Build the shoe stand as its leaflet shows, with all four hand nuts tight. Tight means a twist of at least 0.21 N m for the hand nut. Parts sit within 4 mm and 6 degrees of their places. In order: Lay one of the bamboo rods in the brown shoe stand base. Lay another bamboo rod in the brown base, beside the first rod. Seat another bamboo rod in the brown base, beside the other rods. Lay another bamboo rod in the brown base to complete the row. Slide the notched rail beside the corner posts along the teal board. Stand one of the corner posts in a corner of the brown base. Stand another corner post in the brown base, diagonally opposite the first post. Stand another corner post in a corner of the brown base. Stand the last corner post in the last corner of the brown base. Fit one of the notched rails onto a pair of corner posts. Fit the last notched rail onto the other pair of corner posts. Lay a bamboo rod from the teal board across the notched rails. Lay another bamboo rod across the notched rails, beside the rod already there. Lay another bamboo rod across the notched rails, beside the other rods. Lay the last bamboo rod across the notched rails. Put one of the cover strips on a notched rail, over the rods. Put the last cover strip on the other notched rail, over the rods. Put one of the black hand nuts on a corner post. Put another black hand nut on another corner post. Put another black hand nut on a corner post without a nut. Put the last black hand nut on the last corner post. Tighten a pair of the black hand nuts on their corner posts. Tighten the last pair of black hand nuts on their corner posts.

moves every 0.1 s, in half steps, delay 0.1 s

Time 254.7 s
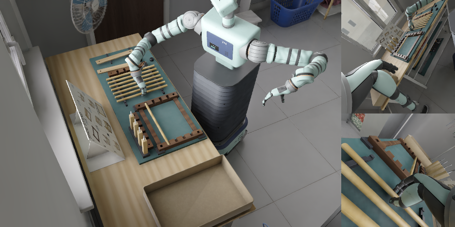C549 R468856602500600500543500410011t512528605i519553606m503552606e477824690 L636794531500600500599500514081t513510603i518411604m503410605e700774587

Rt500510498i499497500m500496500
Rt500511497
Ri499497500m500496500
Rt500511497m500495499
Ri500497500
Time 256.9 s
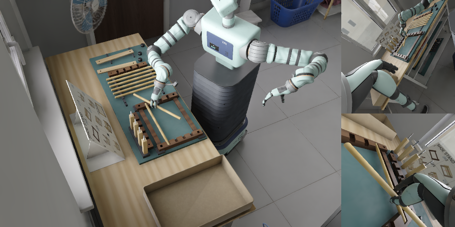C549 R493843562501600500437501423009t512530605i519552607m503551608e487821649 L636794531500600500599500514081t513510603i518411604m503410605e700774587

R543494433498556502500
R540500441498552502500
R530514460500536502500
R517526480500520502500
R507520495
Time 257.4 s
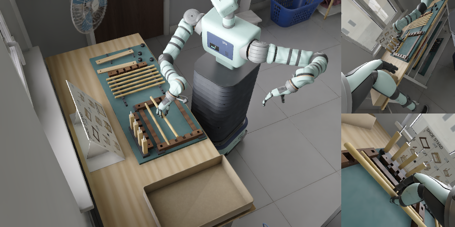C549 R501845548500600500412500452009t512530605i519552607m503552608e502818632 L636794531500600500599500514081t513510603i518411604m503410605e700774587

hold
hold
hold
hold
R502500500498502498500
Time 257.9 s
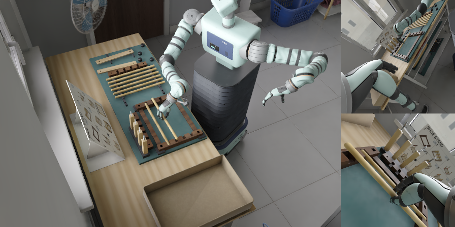C549 R502847548500600500411500453009t512530605i519552607m503552608e504818631 L636794531500600500599500514081t513510603i518411604m503410605e700774587

R504502499496502497500
R504506501
R501512504
R499514504
R499514504
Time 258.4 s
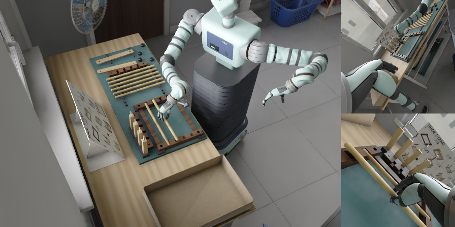C549 R502850547501600498411500454009t512530605i519552607m503552608e505819631 L636794531500600500599500514081t513510603i518411604m503410605e700774587

R497508508
R497500510
R497500508502500500500
R499504504504500503500
R502506502506500503500
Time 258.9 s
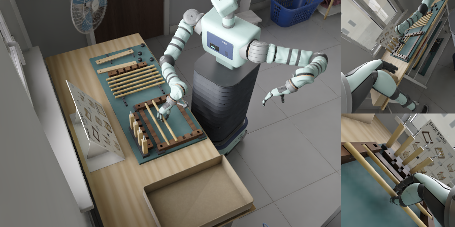C549 R502852548500600499411500454009t512530605i519552607m503552608e504820632 L636794531500600500599500514081t513510603i518411604m503410605e700774587

R502504500506500503500
R502502500
R502500500
hold
hold
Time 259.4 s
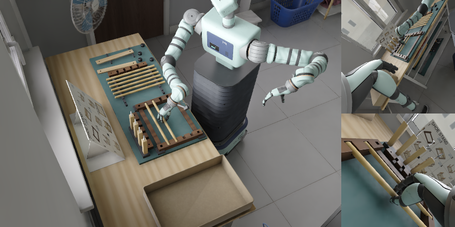C549 R502854548499600502411500454009t512530605i519552607m503552608e506820630 L636794531500600500599500514081t513510603i518411604m503410605e700774587

hold
Rt500502499i500498499m500497499
R500496502t501500500i500500501m500499500
Rt500499500i500501500m500501500
R499492504t500499500i500502500m500502500
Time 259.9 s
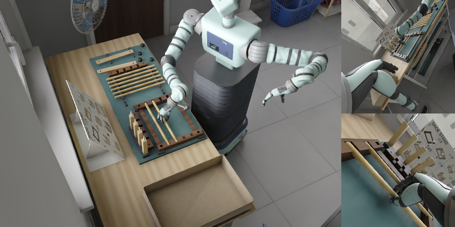C549 R502854548499600502411500454011t512528606i519553608m503552608e506819630 L636794531500600500599500514081t513510603i518411604m503410605e700774587

R499480504t500498500i500502499m500503500
R497466510500496500500t500498500i500503500m500503500
R484464530500480500500t500493499i499506499m500506498
R468470554500464498500i499504499m501504498
R456482573500452498500t500496499i499501499m501502498e418514584
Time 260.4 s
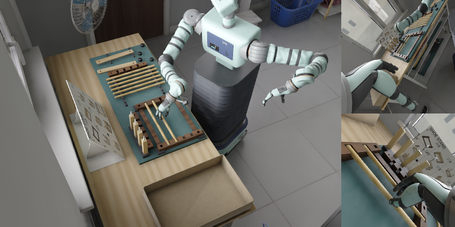C549 R499847553499600502419500442022t512523605i518558606m503558606e498821637 L636794531499600500599501514081t513510603i518411604m503410605e700774587

R451490582500444498500
R450494584500440498500t501500500m500499499
R450494584500440498500
R450492584500442498500
R450492584501442496500
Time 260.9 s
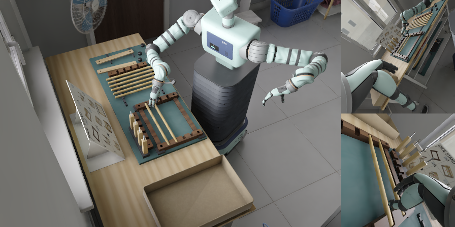C549 R486845573498600501456500410023t513522605i518557606m504557605e482823660 L636794531499600500599501514081t513510603i518411604m503410605e700774587

R448494586501440496500
R448494586500440498500
R448494584500442498500e485482579
R449494582500442498500e493484566
R451496582500442498500e495484554
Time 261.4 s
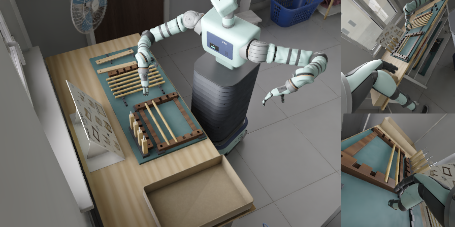C549 R471844597499600500515500401023t513522605i518557606m503557605e473817690 L636794531499600500599501514081t513510603i518411604m503410605e700774587

R454500574500448498500
R469516552500464498500
R484528530500480500500
R494520513502492500500
R497506504
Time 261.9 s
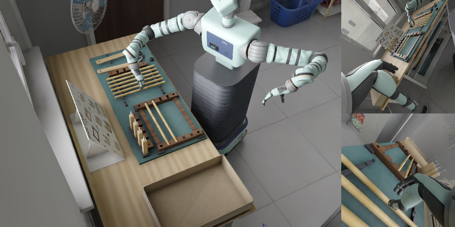C549 R464848609500600499543499410023t513522605i518557606m503557605e473817697 L635794531500600500599500514081t513510603i518411604m503410605e700774587

hold
hold
R501512504
R503526505
R501530504
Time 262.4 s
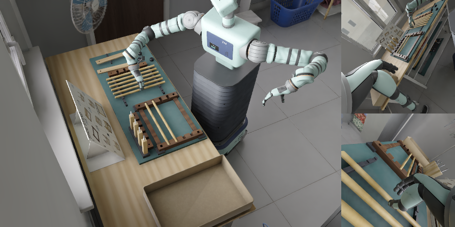C549 R464851609500600500543500410023t513522605i518557606m503557605e474818697 L636794531500600500599500514081t513510603i518411604m503410605e700774587

R500524502498500500500
R502514502
R502504502
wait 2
Rt500507500i500495500m500496501
Rt499505500i500497500
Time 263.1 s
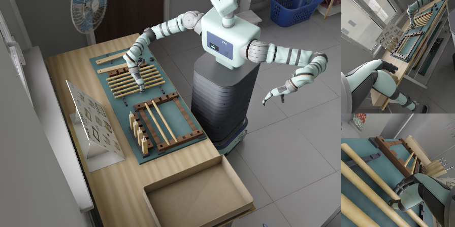C549 R464856609500600500543500410023t513522605i518557606m503557605e475821697 L636794531500600500599500514081t513510603i518411604m503410605e700774587

Rt499505500i500497500
Rt500506500i500497500m500496501
Rt500506500i500497500m500496500
Rt500507499i500497500m500496500
Rt500509498i500497500m500495499
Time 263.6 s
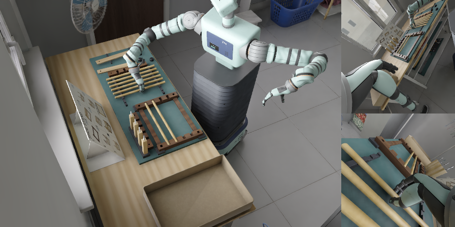C549 R464856609500600500543500410011t512528605i518552606m503552607e475821697 L636794531500600500599500514081t513510603i518411604m503410605e700774587

Rt500511497i500497500m500495499
Rt500511497i500497500
Rt500511497i500497500m500495498
Ri500496499
Rt500511497i500495499
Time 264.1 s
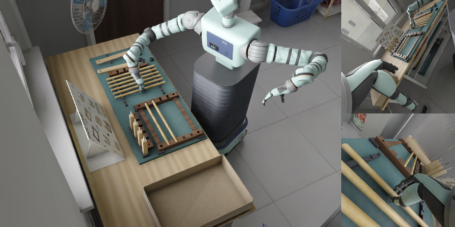C549 R464856609500600500543500410009t512529605i518552607m503551607e475821697 L636794531500600500599500514081t513510603i518411604m503410605e700774587

R502494500
R502474498500502500500
R509456491500508500500
R531454466500528500500
R552460440500548500500e494498467
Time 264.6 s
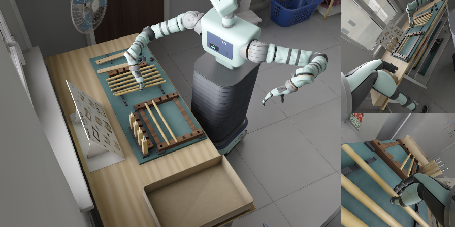C549 R466850607500600500538500408009t512530605i519551607m503551607e474818697 L635794531500600500599500514081t513510603i518411604m503410605e700774587

R564472428500558500500e499506449
R569480421500562500500e503510432
R572486417500566500500e510514413
R572490417498566500500e520516398
R572490417498566502500e532514385
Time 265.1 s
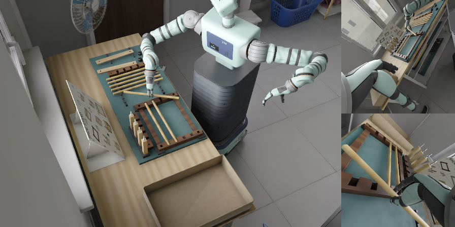C549 R486844584501600501476501403009t512530605i519551607m503551607e475820676 L636794531500600500599500514081t513510603i518411604m503410605e700774587

R572492417498566502500e543510375
R572492417498566502500e558506369
R572492419500566502500
R569492421500566502500
R566496426500560502500e592478387
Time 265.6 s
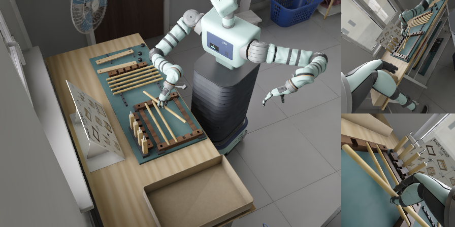C549 R503843563501600500428501431009t512530605i519551607m503551607e488821648 L636794531500600500599500514081t513510603i518411604m503410605e700774587

R549512448500542502500e563472426 L499496504
R528526473498524502500e535484462
R511520491498510502500
hold
R501498504500500500500
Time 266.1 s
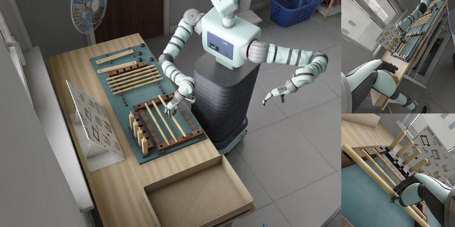C549 R512847553500600500411500454009t512530605i519552607m503551607e502817631 L636794531500600500599500514081t513510603i518411604m503410605e700774587

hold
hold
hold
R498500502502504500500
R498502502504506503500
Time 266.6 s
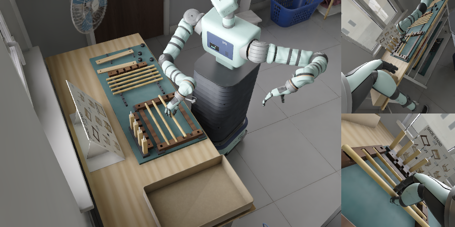C549 R512848553500600501411500455009t512530605i519552607m503551607e503817631 L636794531500600500599500514081t513510603i518411604m503410605e700774587

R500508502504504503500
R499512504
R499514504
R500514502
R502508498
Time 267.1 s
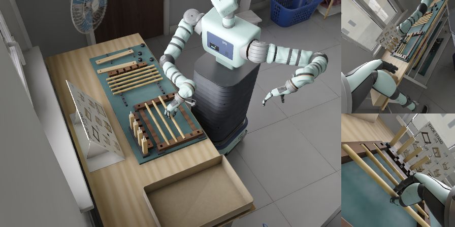C549 R512851553499600503410500457009t512530605i519551607m503551607e504818631 L636794531500600500599500514081t513510603i518411604m503410605e700774587

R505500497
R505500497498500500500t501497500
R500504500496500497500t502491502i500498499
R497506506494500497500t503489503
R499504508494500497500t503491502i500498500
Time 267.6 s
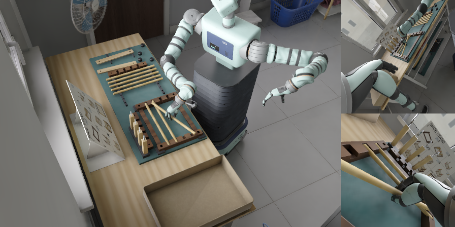C549 R512853551500600501410500456001t513532604i518546606m503546605e505818630 L636794531500600500599500514081t513510603i518411604m503410605e700774587

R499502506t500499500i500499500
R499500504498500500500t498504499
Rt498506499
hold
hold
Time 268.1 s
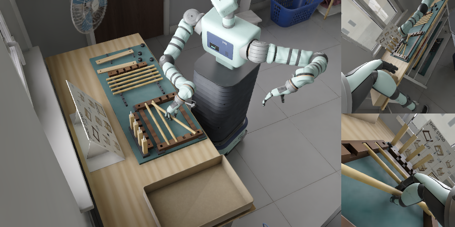C549 R512854552500600499410500456001t513531605i518545605m503546605e504820632 L636794531500600500599500514081t513510603i518411604m503410605e700774587

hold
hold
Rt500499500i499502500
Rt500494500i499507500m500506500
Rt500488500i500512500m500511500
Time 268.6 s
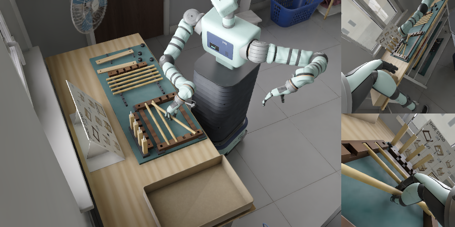C549 R512854552500600499410500456001t513532605i518546605m503546605e504820632 L636794531500600500599500514081t513510603i518411604m503410605e700774587

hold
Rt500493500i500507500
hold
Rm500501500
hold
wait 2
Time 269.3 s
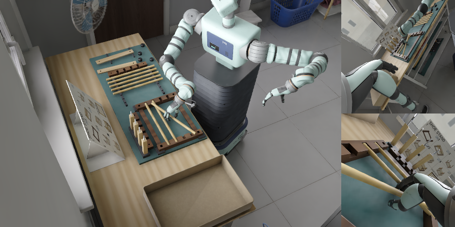C549 R512854552500600499410500456024t513521605i518558605m503557605e504820632 L636794531500600500599500514081t513510603i518411604m503410605e700774587

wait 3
R499494504
hold
R500494502
R500494502
R500490502
R500484502
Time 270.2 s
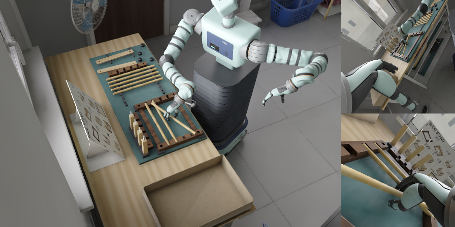C549 R512854552500600499410500456024t513521605i518558605m503557605e504820632 L636794531500600500599500514081t513510603i518411604m503410605e700774587

R499476504
R499468506
R499466506502500500500
R499468506
R499478504502500500500
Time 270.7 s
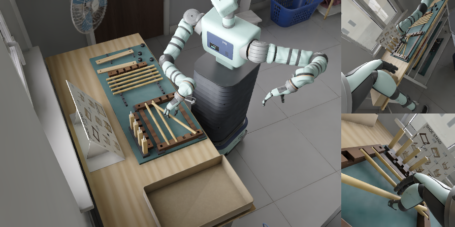C549 R512847552500600499410500456024t513521605i518558605m503558605e503818631 L636794531500600500599500514081t513510603i518411604m503410605e700774587

R500488502
hold
hold
R480494495e490484497
R460490484e483472494
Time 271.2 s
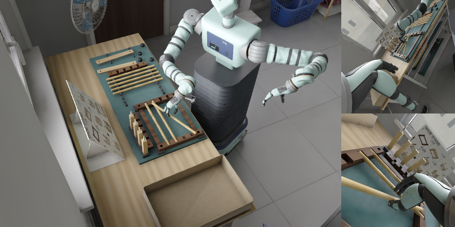C549 R511845552500600500410500456024t513521605i518558605m503558605e503816630 L636794531500600500599500514081t513510603i518411604m503410605e700774587

R445488476e483466492
R435486471
R431488471
R439496476
R459510486
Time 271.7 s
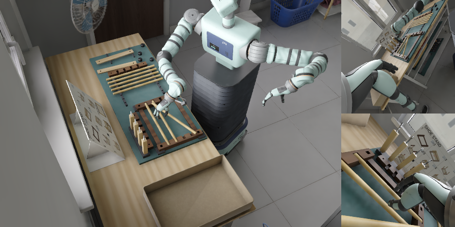C549 R497843545500600501410501456024t513521605i518558605m503558605e500809628 L636794531500600500599500514081t513510603i518411604m503410605e700774587

R480520495
R494516501
R498504502
hold
hold
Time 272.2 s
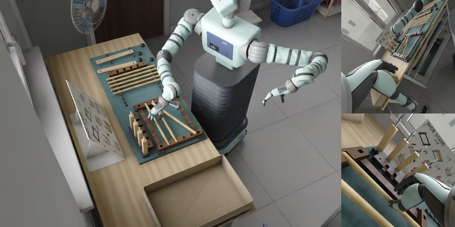C549 R491847543500600500410500456024t513521605i518558605m503558605e500808627 L636794531500600500599500514081t513510603i518411604m503410605e700774587

hold
R501512504
R501526504
R501528504
R499524504
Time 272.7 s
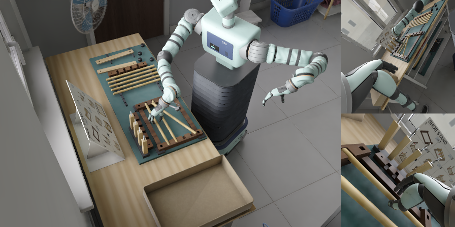C549 R491851543500600500410500456024t513521605i518558605m503558605e501810628 L636794531500600500599500514081t513510603i518411604m503410605e700774587

R499512504
hold
hold
Rt499505500i501497500m500496500
R500498502
Rt499505500i501497500
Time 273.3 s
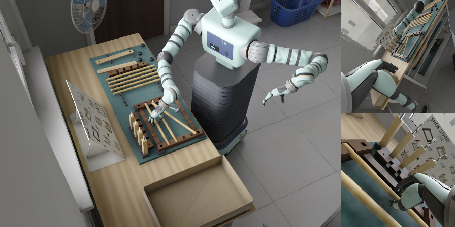C549 R491854543500600500410500456019t512524605i518556605m503555605e501810628 L636794531500600500599500514081t513510603i518411604m503410605e700774587

Rt500506500i500497500m500496500
Rt500506500i500497500
Rt501507499i500497500m500496500
Rt501508499i500497500m500496500
Rt501510498i500497500
Rt501511497i499497500m500496500
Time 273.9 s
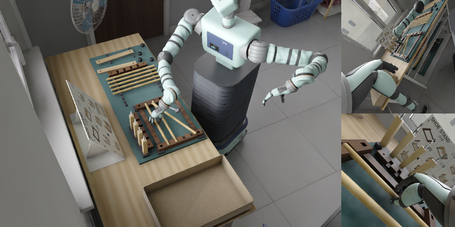C549 R491854543500600500410500456011t512529605i519552606m503552606e501810628 L636794531500600500599500514081t513510603i518411604m503410605e700774587

Rt501511497i499497500m500496500
Rt501511497
Rt501511497m500495499
R499494504
R499482504
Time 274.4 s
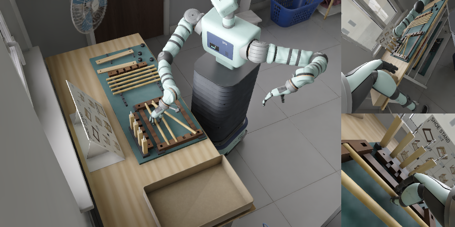C549 R491853543500600500410500456010t512530605i518552607m503552608e501810628 L636794531500600500599500514081t513510603i518411604m503410605e700774587

R499468504
R507458507
R520456513e494488499
R545466524500498500500
R570478536
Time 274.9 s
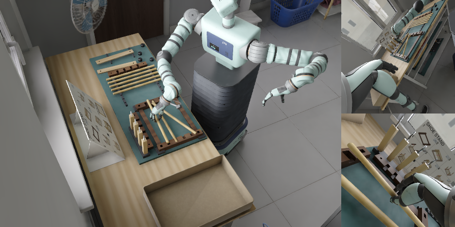C549 R493846544500600500410500456009t512531605i518553607m503552608e500809628 L636794531500600500599500514081t513510603i518411604m503410605e700774587

R579488541502498500500
R574496538502498500500
R551512525502498500500
R528526514
R511518508
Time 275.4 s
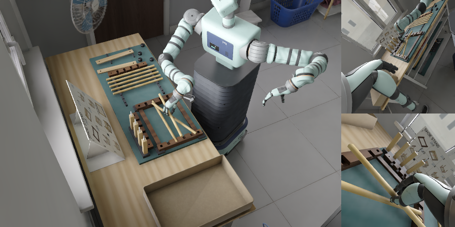C549 R511844552499600500411499454009t513531605i518553607m503552608e502817631 L636794531499600500599500514081t513510603i518411604m503410605e700774587

R503504505
Rt500504498
Rm500496499
hold
Rt500509497m500497499
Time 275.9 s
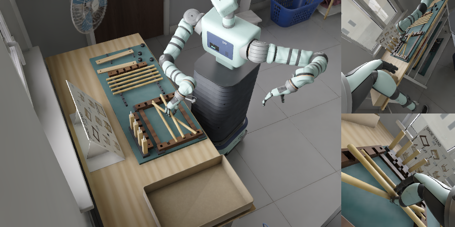C549 R512846553499600501411500454010t512530605i518553607m503552608e503818631 L636794531500600500599500514081t513510603i518411604m503410605e700774587

R499498504t500511497
R496482501e493486495
R486466498e485468492
R460468484498498500500t501504500e479460493
R433482471498496500500t501506499
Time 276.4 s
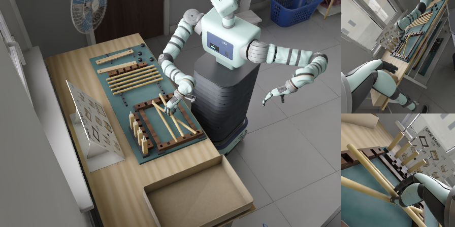C549 R511843552500600501411500454009t512531605i518553607m502553608e502815630 L636794531500600500599500514081t513510603i518411604m503410605e700774587

R420496465498496498500t502509498
R422506465496496497500t501511497
R445520476t500510497
R473528490498498502500
R490518499
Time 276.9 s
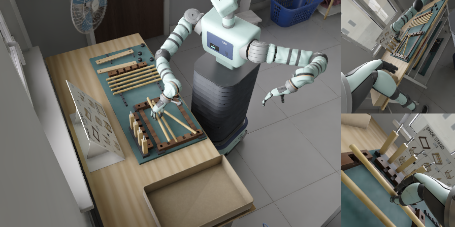C549 R493844543501600500412501452009t513531605i518554607m502552608e498807629 L635794531500600500599500514081t513510603i518411604m503410605e700774587

hold
hold
hold
R499498506504498503500
R499500508506496503500
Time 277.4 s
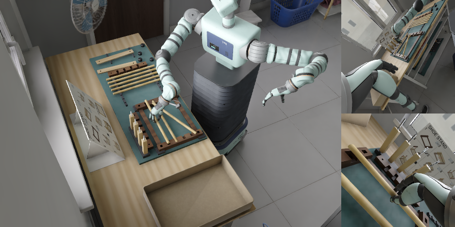C549 R491847543500600500413500451009t513531605i518554607m502553608e498808629 L636794531500600500599500514081t513510603i518411604m503410605e700774587

R501506506504498503500
R501512504
R499514504
R499514504
R502508498
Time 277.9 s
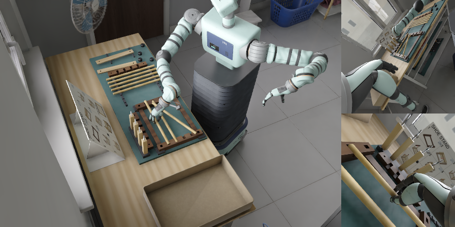C549 R491851544498600502414500450009t513531605i518554607m502553608e499809629 L636794531500600500599500514081t513510603i518411604m503410605e700774587

R505500495
R505500497498500498500
R502504502496500497500
R499504504494500497500
R499504504494500497500
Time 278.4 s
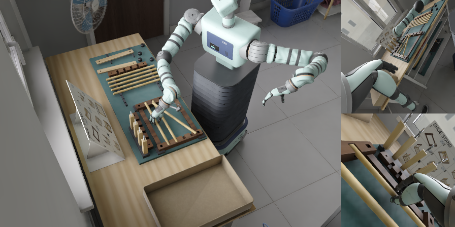C549 R492853543500600501413500450009t512531605i518554607m502553608e500810629 L636794531500600500599500514081t513510603i518411604m503410605e700774587

R499502504
R499500506
hold
hold
Rt500501499i500496499m500497499
Rt500501500i500499500m500499500
